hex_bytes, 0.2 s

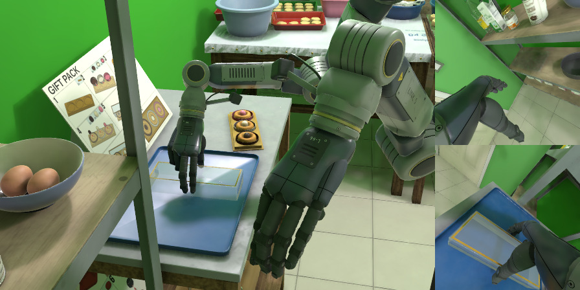R -80 690 1053, 1 100 0, -23 0 -97, 93, tips 15 -7 124, 24 100 126, 6 102 125, -10 40 66, -21 39 60. L 75 424 508, 0 100 0, 70 0 71, 96, tips 15 12 123, 21 -106 124, 4 -106 125, -13 -107 122, -28 -104 102. Base. Camera 726, -2 50 87, 100 4 0

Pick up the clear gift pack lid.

80B7FF80F80080080037680184E7EE8007A67F580078B80080080D80D80080D80D800800800800800800000800800800800800800800800800800800800800800800800800800
